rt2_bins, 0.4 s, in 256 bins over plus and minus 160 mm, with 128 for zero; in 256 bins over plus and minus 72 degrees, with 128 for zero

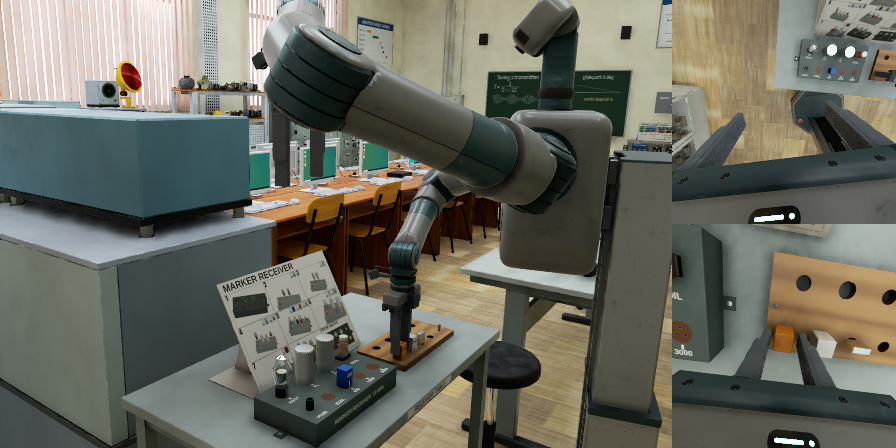R 396 -213 52, 0 0 -100, -24 -97 0, 42. L 455 300 579, 0 0 -100, 0 -100 0, 128. Base. Camera 28 1200 709, 36 -91 -21, -93 -37 2

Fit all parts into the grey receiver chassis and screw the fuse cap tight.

0 128 128 127 128 128 128 171 128 128 128 128 128 128 0 128 128 128
